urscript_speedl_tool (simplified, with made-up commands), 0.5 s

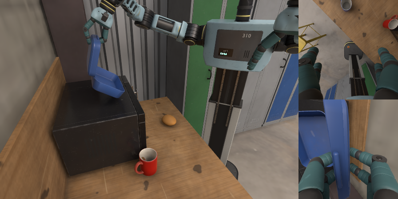R -240 139 726, -54 82 -17, -78 -57 -25, 0, tips 19 -10 128, 19 6 127, -19 6 127, -19 -9 128. L 328 153 422, 0 100 0, -88 0 47, 112, tips 19 66 131, 19 -66 131, -19 -66 131, -19 66 131. Camera 675, -1 49 87, 100 3 0

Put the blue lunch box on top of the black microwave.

right: speedl(in_tool([-0.002, -0.005, 0.011, 0.00, 0.00, 0.00]), a=5)
right: rq_move(255)
right: set_thumb([0.000, 0.000, 0.000])
right: set_index([0.000, 0.002, 0.002])
right: set_middle([0.000, 0.000, 0.000])
right: set_ring([0.000, 0.002, -0.002])
left: speedl(in_tool([0.000, -0.001, 0.000, 0.00, 0.00, 0.00]), a=5)
left: rq_move(0)
left: set_thumb([0.000, 0.000, 0.000])
left: set_index([0.000, 0.000, 0.000])
left: set_middle([0.000, 0.000, 0.000])
left: set_ring([0.000, 0.000, 0.000])
